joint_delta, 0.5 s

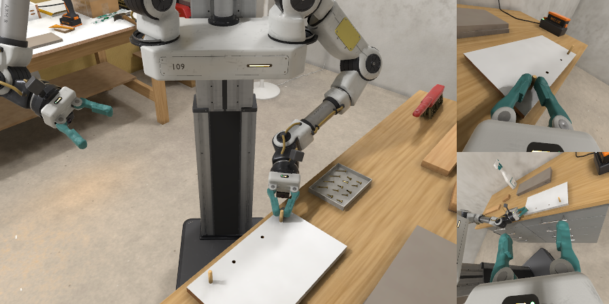R joints 47 42 6 113 -122 -76 -135, 398 -257 253, 31 87 -38, 85 -44 -31, 72. L joints 96 128 31 114 113 42 -74, 423 125 39, 96 -17 -24, -17 -99 0, 5. Torso joints 866. Camera 1029 -1 652, -80 1 -59, 1 100 -1

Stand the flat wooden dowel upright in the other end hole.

L500499499501502500498529
